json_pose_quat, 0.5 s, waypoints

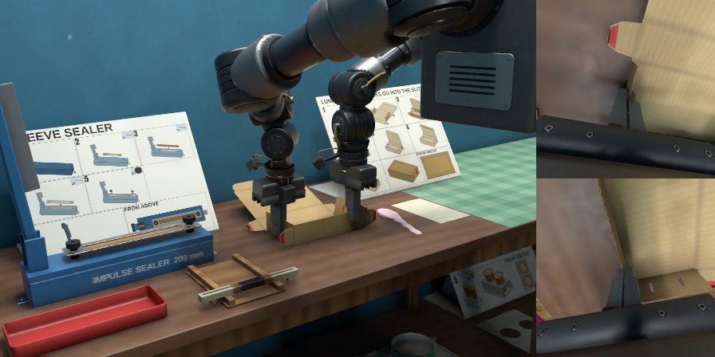R 497 -62 41, 0 0 -100, 99 -12 0, 0. L 581 90 22, 9 -1 -100, -12 -99 0, 1. Base. Camera -428 885 498, 76 -59 -27, -62 -79 -4
{"right": {"position": [0.497, -0.062, 0.041], "rotation": [0.003, -0.749, -0.663, 0.000], "gripper": 0.000}, "left": {"position": [0.581, 0.090, 0.022], "rotation": [0.003, 0.997, -0.061, 0.047], "gripper": 0.001}, "base": [0.000, 0.000, 0.000]}

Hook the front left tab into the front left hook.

{"right": {"position": [0.497, -0.063, 0.041], "rotation": [0.001, -0.748, -0.663, -0.001]}, "left": {"position": [0.580, 0.091, 0.028], "rotation": [0.001, 0.996, -0.076, 0.042], "gripper": 0.020}}
